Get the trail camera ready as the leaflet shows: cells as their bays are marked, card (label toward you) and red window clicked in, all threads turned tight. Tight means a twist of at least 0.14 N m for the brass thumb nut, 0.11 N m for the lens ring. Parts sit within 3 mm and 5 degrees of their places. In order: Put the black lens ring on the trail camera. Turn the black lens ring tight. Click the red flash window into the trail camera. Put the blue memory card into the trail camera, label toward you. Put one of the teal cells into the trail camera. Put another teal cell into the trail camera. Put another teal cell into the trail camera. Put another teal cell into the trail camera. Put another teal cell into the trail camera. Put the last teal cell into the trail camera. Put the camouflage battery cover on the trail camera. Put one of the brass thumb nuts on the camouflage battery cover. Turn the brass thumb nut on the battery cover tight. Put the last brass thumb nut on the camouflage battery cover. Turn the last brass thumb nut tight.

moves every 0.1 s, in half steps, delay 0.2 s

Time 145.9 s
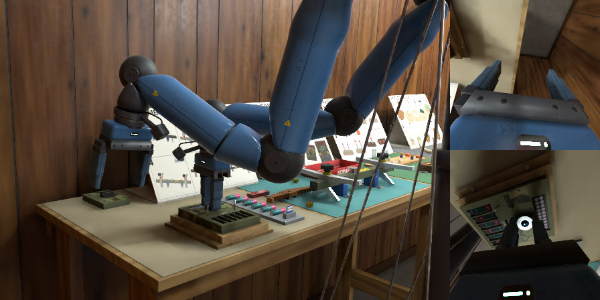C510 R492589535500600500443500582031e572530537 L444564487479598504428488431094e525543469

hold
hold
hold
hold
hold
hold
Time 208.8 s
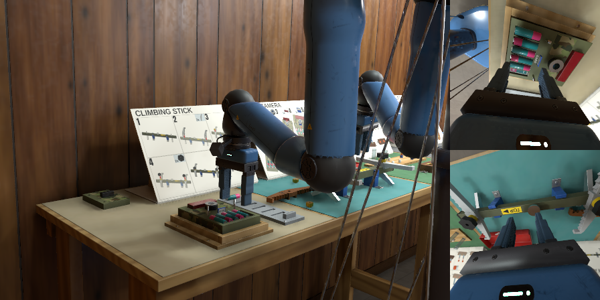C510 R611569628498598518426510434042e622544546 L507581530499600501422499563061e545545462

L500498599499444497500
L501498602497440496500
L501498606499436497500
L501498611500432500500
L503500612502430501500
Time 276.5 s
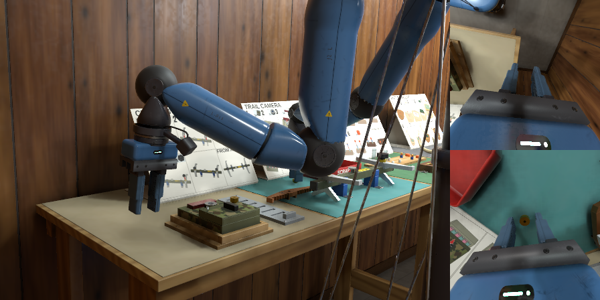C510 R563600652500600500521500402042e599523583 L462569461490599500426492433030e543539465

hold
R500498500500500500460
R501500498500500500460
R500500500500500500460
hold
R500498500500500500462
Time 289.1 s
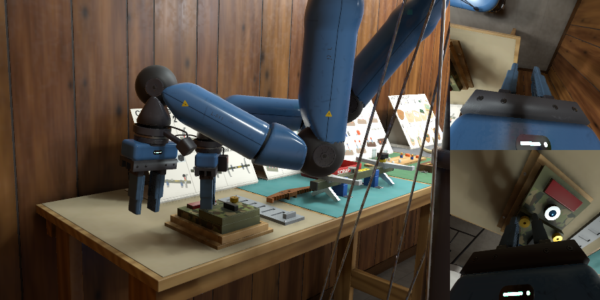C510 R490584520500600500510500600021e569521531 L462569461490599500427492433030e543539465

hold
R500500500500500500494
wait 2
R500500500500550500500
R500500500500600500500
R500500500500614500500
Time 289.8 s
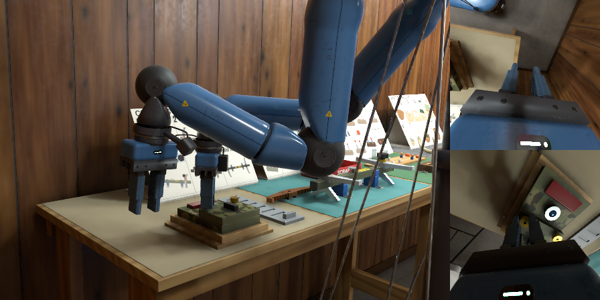C510 R490584520500600500525500597020e569521531 L462569461490599500426492433030e543539465

R500500500500616500500
R500500500500616500500
R500500500500616500500
R500500500500616500500
R500500500500616500500
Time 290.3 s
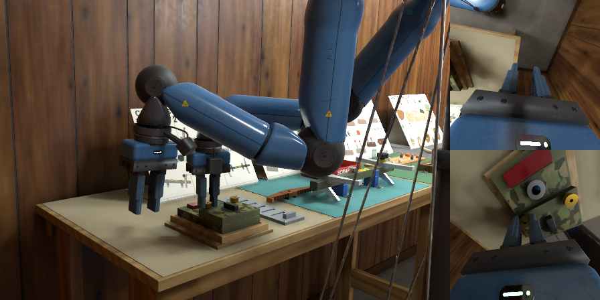C510 R490584520500600500598500520020e569521531 L462569461490599500426492433030e543539465

R500500500500616500500
R500500500500616500500
R500500500500616500500
R500500500500616500500
R500500500500616500500
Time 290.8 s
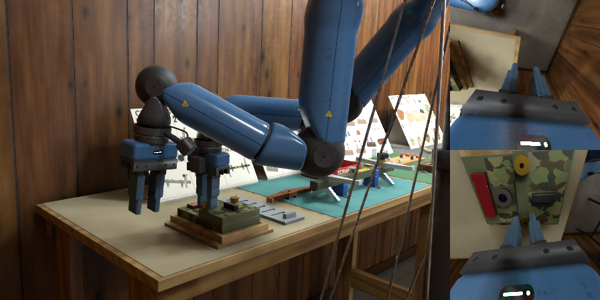C510 R490584520500600500561500420020e569521531 L462569461490599500426492433030e543539465

R500500500500618500500
R500500500500616500500
R500500500500616500500
R500500500500616500500
R500500500500616500500
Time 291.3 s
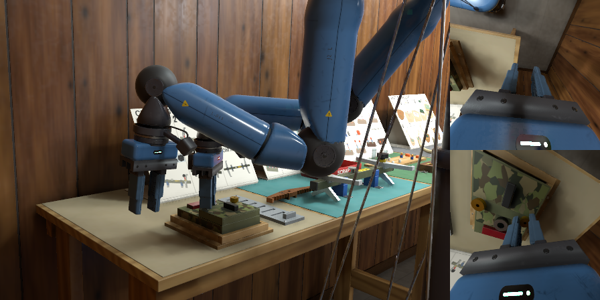C510 R490584520500600500455500411020e569521531 L462569461490599500426492433030e543539465

R500500500500616500500
R500500500500616500500
R500500500500616500500
R500500500500616500500
R500500500500616500500
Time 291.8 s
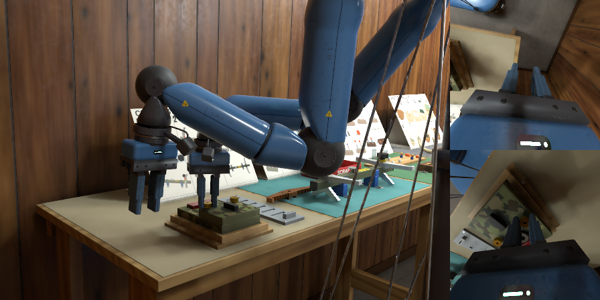C510 R490584520500600500400500502020e569521531 L462569461490599500426492433030e543539465

R500500500500616500500
R500500500500618500500
R500500500500608500510
R500500500500566500509
R500500500500522500500
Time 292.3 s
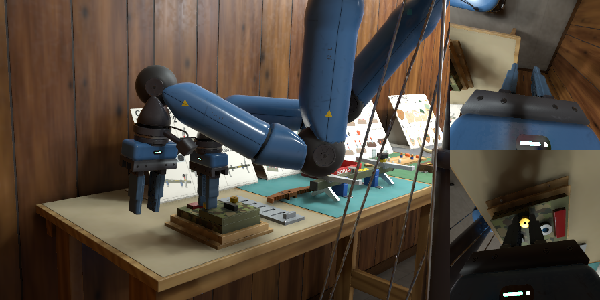C510 R490584520500600500456500590020e569521531 L462569461490599500427492433030e543539465

hold
R500500500500492500500
R500500500500450500500
R500500500500406500500
R500500500500388500500
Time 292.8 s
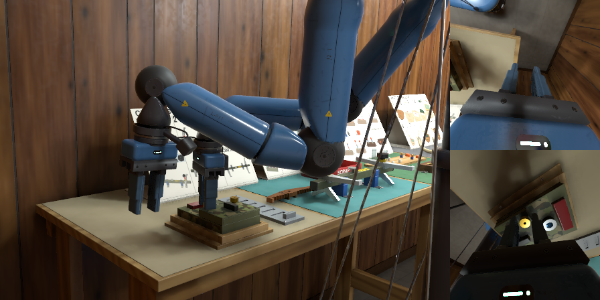C510 R490585520500600500450500587029e569521531 L462569461490599500426492433030e543539465

R501498498500384500500
R501498498500384500500
R502500501500384500500
R502500501500384500500
R500500500500384500500
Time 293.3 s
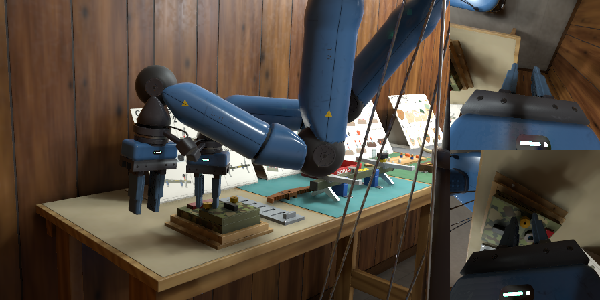C510 R490584520500600500400500494029e570521531 L462569461490599500426492433030e543539465

R500500500500384500500
R500500500500384500500
R500500500500384500500
R500498500500384500500
R500498500500384500500
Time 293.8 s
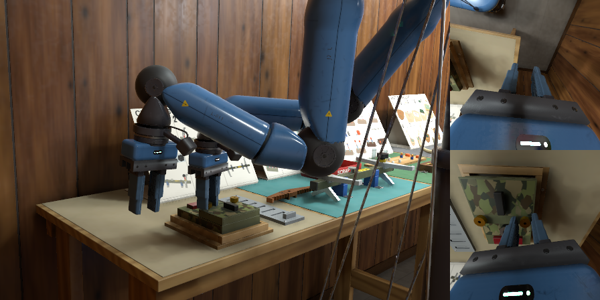C510 R490585520500600500461500408029e570521531 L462569461490599500426492433030e543539465

R500500500500384500500
R500500500500384500500
R500498500500384500500
R500500500502384501500
R500500500502384501500
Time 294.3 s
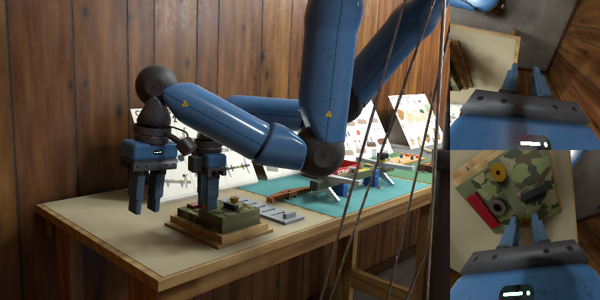C510 R490584520500600499566499425029e569521531 L462569461490599500426492433030e543539465

R502500501500384500500
R502498501500384500500
R500500500500384500500
R500500500500384500500
R500500500500384500500
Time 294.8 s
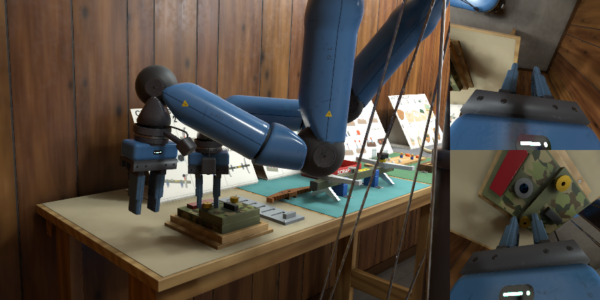C510 R490585520500600500596500527029e569521531 L462569461490599500426492433030e543539465

R500500500500384500500
R500498500499384502500
R500498500499392502487
R502500501500432500500
hold
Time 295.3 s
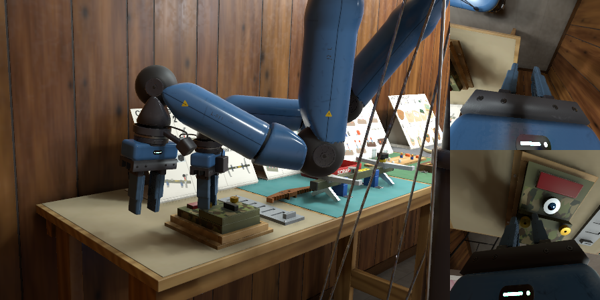C510 R490584520500600500520500598029e569521531 L462569461490599500426492433030e543539465

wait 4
R500500500500500500494
hold
hold
R500500500500550500500
R500500500500600500500
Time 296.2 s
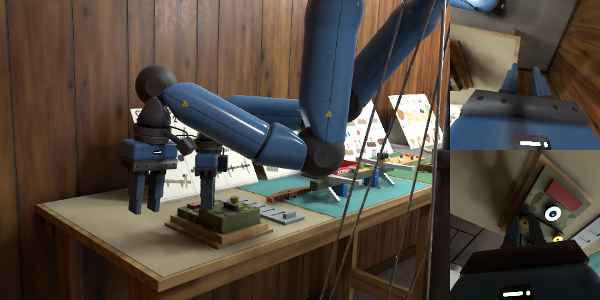C510 R490584520500600500510500599020e569521531 L462569461490599500426492433030e543539465

R500500500500614500500
R500500500500614500500
R500500500500616500500
R500500500500616500500
R500500500500616500500
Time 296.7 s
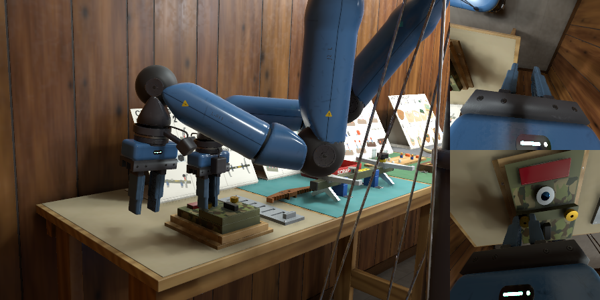C510 R490585520500600500586500551020e570521531 L462569461490599500427492433030e543539465

R500500500500616500500
R500500500500616500500
R500500500500616500500
R500500500498618499500
R500500500498616499500
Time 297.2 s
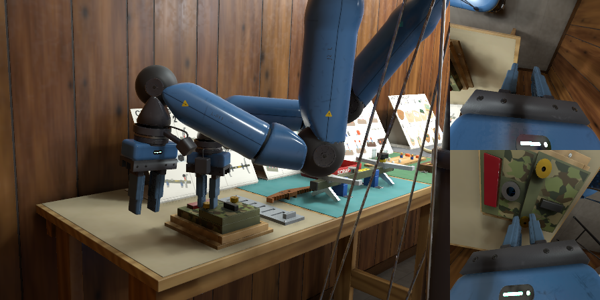C510 R490585520500600500584500445020e570521531 L462569461490599500426492433030e543539465

R500500500500616500500
R500500500500616500500
R500500500500616500500
R500500500500616500500
R500500500498616499500
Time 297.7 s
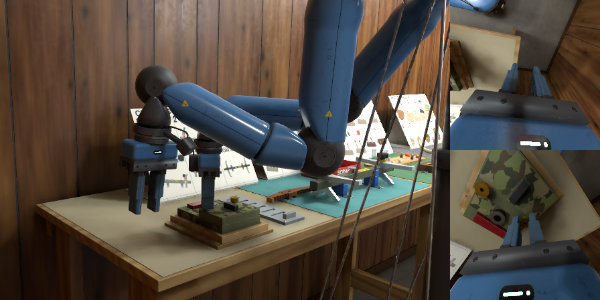C510 R490585520500600500487500401020e570521531 L462569461490599500426492433030e543539465

R500500500498616499500
R500500500500618500500
R500500500500618500500
R500500500500616500500
R500500500500616500500
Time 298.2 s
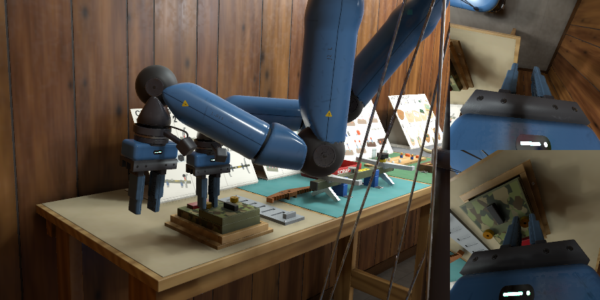C510 R490585521500600500405500469020e569521531 L462569461490599500426492433030e543539465

R500500500500616500500
R500500500500616500500
R500500500500616500500
R500500500500608500510
R500500500500566500509
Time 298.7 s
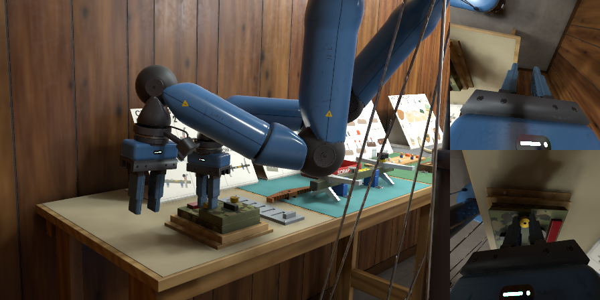C510 R490585520500600500431500572020e570521531 L462569461490599500427492433030e543539465

R500500500500522500500
hold
hold
hold
R500498500500492500500
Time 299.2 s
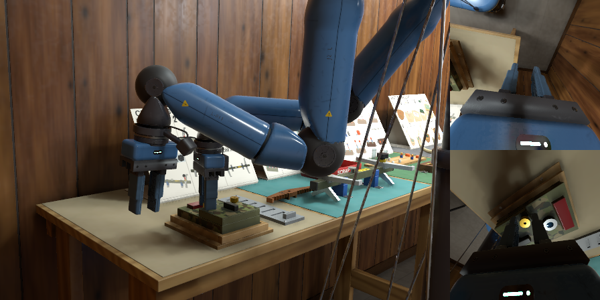C510 R490585521500600500465500594029e570521531 L462569461490599500426492433030e543539465

R500498500500450500500
R500500500500406500500
R501500498500388500500
R501500498500384500500
R500500500500384500500
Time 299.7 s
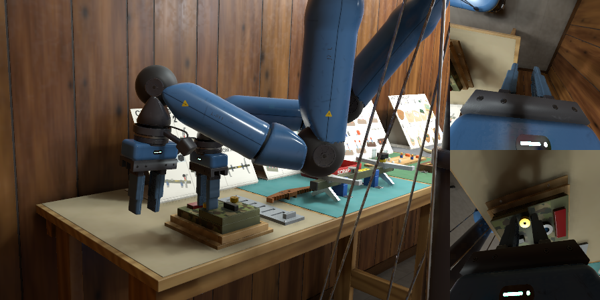C510 R490585520500600500425500567029e569521531 L462569461490599500426492433030e543539465

R500500500500384500500
R500498500500384500500
R502498501500384500500
R502500501500384500500
R500500500500384500500
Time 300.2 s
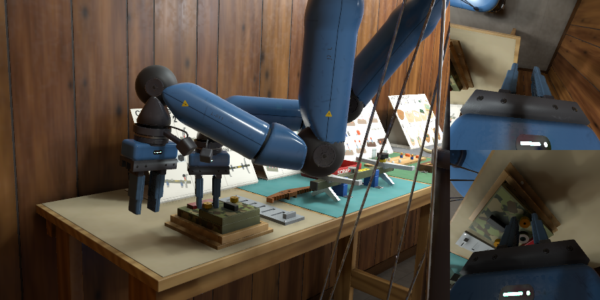C510 R490585520500600500408500462029e570521531 L462569461490599500426492433030e543539465

R500500500500384500500
R500500500500384500500
R500500500500384500500
R500498500500384500500
R500498500500384500500
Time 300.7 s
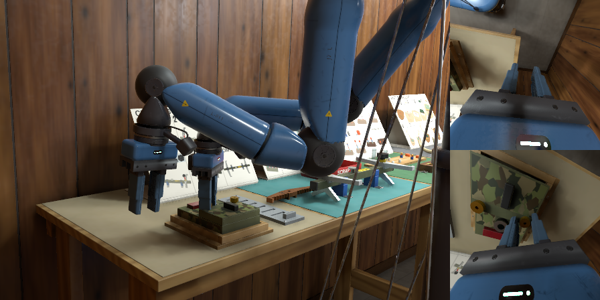C510 R490585520500600500494500400029e569521531 L462569461490599500426492433030e543539465

R500500500500384500500
R500500500500384500500
R500500500502384501500
R502500501499384502500
R502500501500384500500
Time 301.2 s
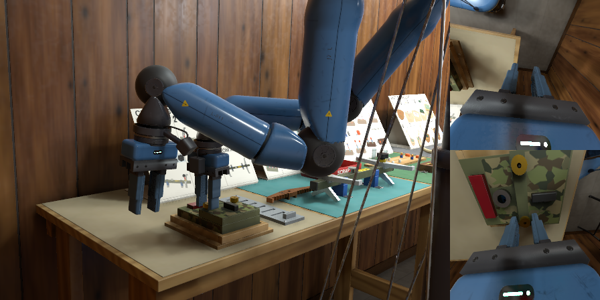C510 R490585520501600500587499452029e569521531 L462569461490599500426492433030e543539465

R500500500500384500500
R501498498500384500500
R500498500500384500500
R500500500499384502500
R500500500499384502500
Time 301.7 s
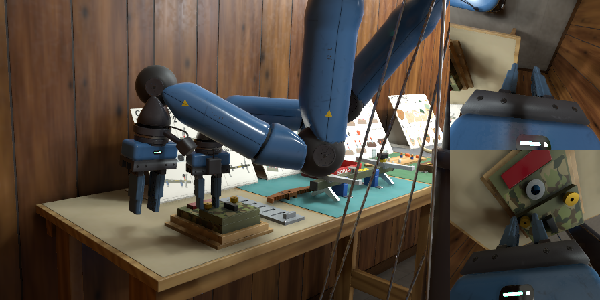C510 R490585520501600500582500558029e569521531 L462569461490599500426492433030e543539465

R502500501500392500487
R500498500500434500500
R500500500500478500500
R500500500
hold
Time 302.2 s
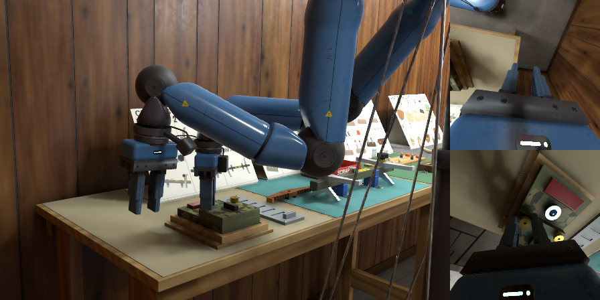C510 R490585520500600500510500599029e569521531 L462569461490599500426492433030e543539465

hold
hold
R500498500500500500494
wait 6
R501498498500550500500
R501498498500600500500
R500498500500616500500
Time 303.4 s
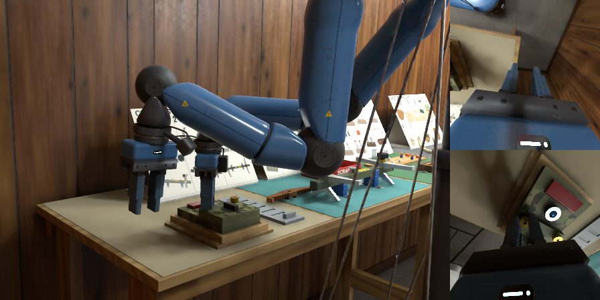C510 R490585520501600500525500597020e569521531 L462569461490599500426492433030e543539465

R500498500500616500500
R500498500500616500500
R500498500500616500500
R500498500500616500500
R500498500500616500500
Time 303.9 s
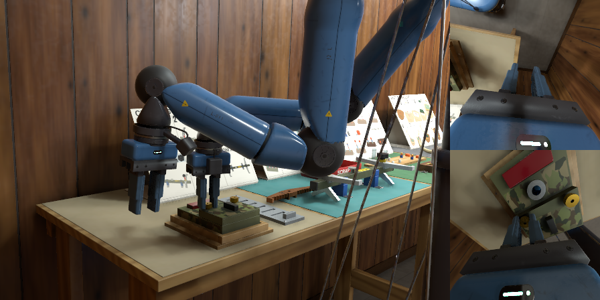C510 R490585520500600500598500520020e570521531 L462569461490599500426492433030e543539465

R502498501500616500500
R502498501500616500500
R500498500500616500500
R501498498500616500500
R501498498500616500500
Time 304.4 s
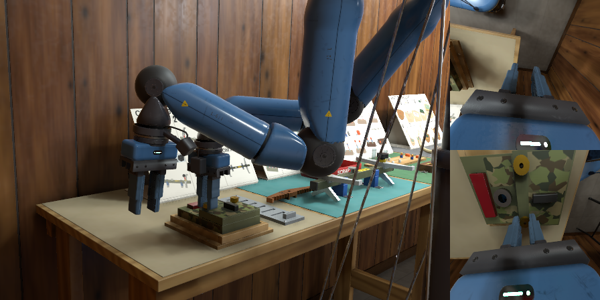C510 R490585520500600500560500420020e570522531 L462569461490599500426492433030e543539465

R500498500498616499500
R500498500498616499500
R500498500500616500500
R500498500500616500500
R500498500500616500500
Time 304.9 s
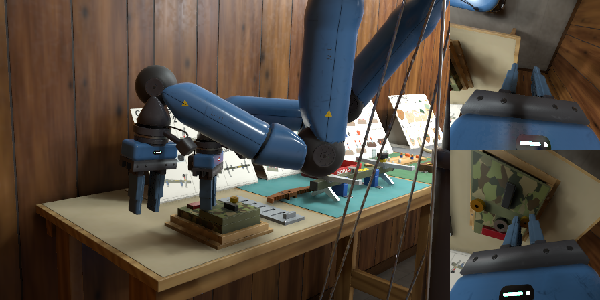C510 R490585520500600500455500411020e570521531 L462569461490599500426492433030e543539465

R500498500500616500500
R500498500500616500500
R500498500500616500500
R500498500500616500500
R500498500500616500500
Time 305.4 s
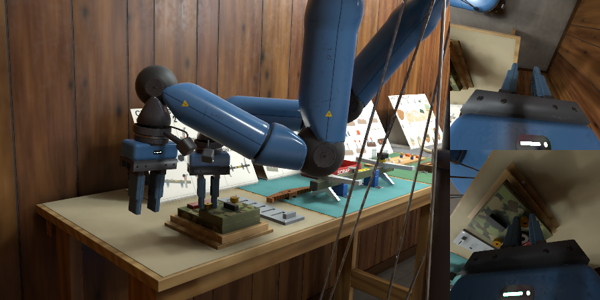C510 R490585520500600500400500502020e570521531 L462569461490599500426492433030e543539465

R500498500500618500500
R500498500500618500500
R501498498500608500510
R501498498500566500500
hold
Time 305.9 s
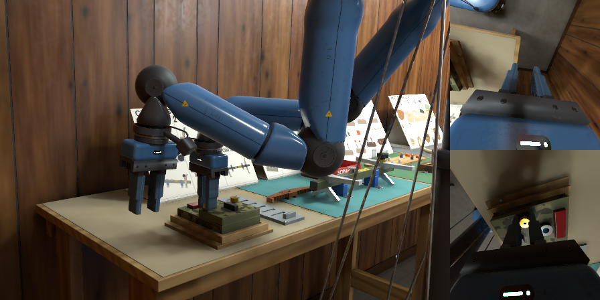C510 R490585520500600500457500590020e569521531 L462569461490599500426492433030e543539465

R502498501500502500500
R502500501500492500500
R500500500500454500500
R500500500500414500500
R500500500500398500500
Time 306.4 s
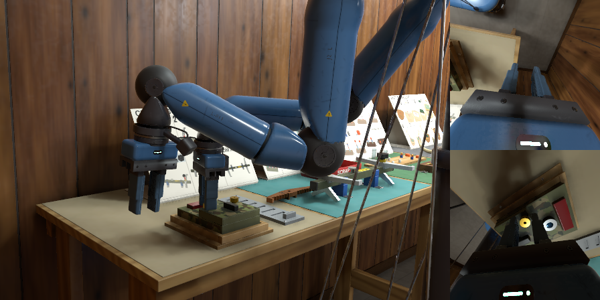C510 R490585520500600500451500587030e569521531 L462569461490599500427492433030e543539465

R502500501500394500500
R500498500500394500500
R500498500500394500500
R500500500500394500500
R502500501500394500500
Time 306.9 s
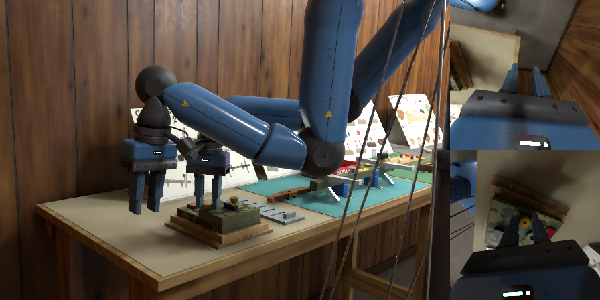C510 R490585520500600500400500505030e570521531 L462569461490599500426492433030e543539465

R500500500500394500500
R500500500500394500500
R500498500500394500500
R500498500500394500500
R500500500500394500500
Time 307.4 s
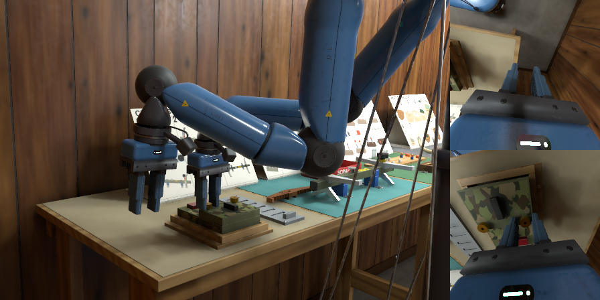C510 R490585520500600500444500417030e570521531 L462569461490599500426492433030e543539465

R500500500500394500500
R500500500500394500500
R502500501500402500470
R502498501500440500500
R500498500500480500500
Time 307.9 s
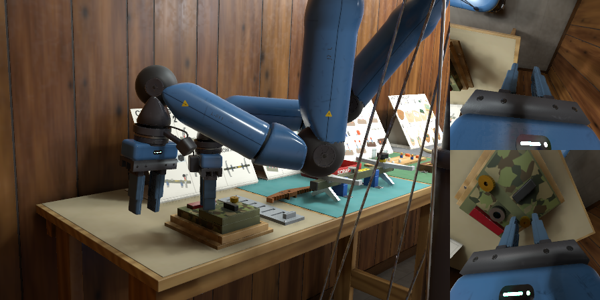C510 R490585520500600499539499408030e569521531 L462569461490599500426492433030e543539465

hold
hold
hold
hold
hold
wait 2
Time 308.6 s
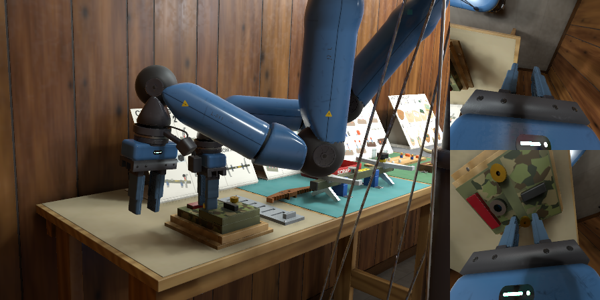C510 R490585520500600499547499412024e569521531 L462569461490599500426492433030e543539465

hold
hold
R500500500502540501500
R500500500500582500500
R502500501500596500500
R502500501500598500500
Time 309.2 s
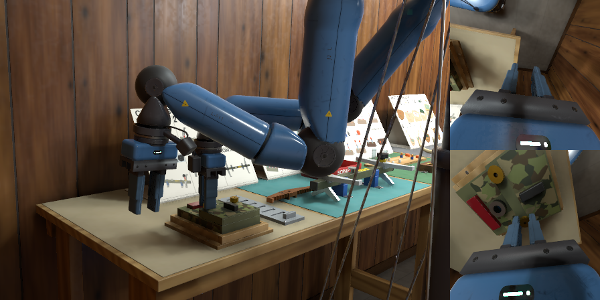C510 R490585520500600500527500404019e569521531 L462569461490599500426492433030e543539465

R500500500500598500500
R500500500500598500500
R500500500500598500500
R500500500500598500500
R500500500500598500500
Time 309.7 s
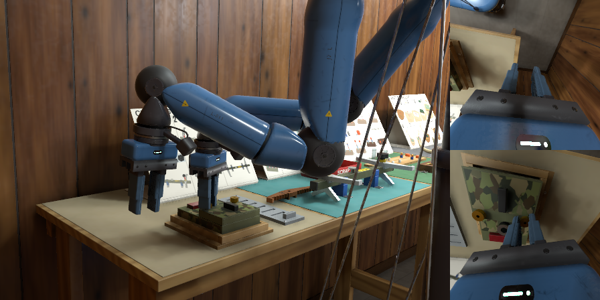C510 R490585520500600500438500422019e569521531 L462569461490599500427492433030e543539465

R500500500500596500500
R500500500500590500500
R500500500500584500500
R502500501500574500500
R502500501500566500500
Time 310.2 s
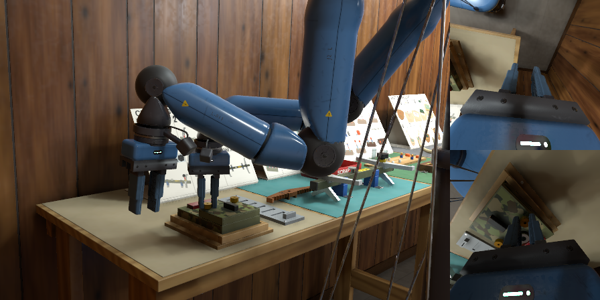C510 R490585520500600500400500500019e569521531 L462569461490599500426492433030e543539465

R500500500500558500500
R500500500500552500500
R500500500500544500500
R500500500500536500500
R500500500500520500500
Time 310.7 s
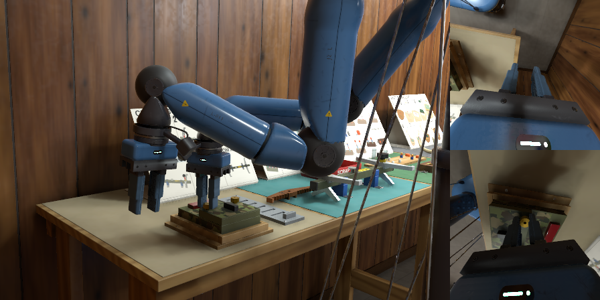C510 R490585520500600500416500554020e569521531 L462569461490599500427492433030e543539465

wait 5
R500502500
hold
hold
R500502500500502500510
R500502500500502500509
hold
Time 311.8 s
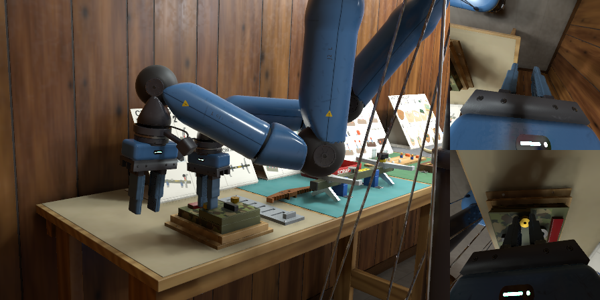C510 R490585520500600500423500563020e569521531 L462569461490599500426492433030e543539465

hold
hold
hold
hold
hold
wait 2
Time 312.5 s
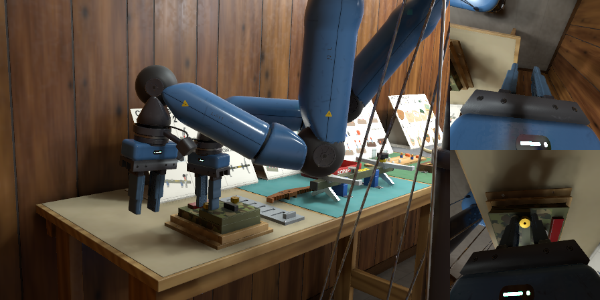C510 R490585520500600500423500564029e569521531 L462569461490599500426492433030e543539465

R500492500
R502480501500500500540
R506454501500500500540
R514430502500500500540
R533424505500500500540
R552436507500500500540
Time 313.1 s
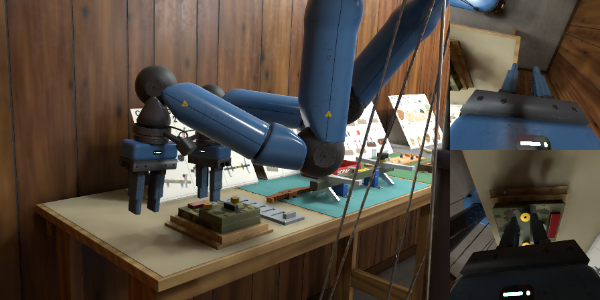C510 R492575521500600500423500564030e571522531 L462569461490599500426493433030e543539465

R560458508500500500540
R558480507500500500535
R536494504
hold
R500500500
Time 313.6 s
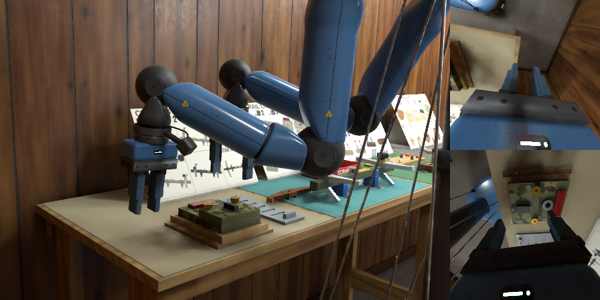C510 R505565522499600500423499564094e582529532 L463569461490599500426492433030e543539465

L498500499
hold
hold
hold
hold
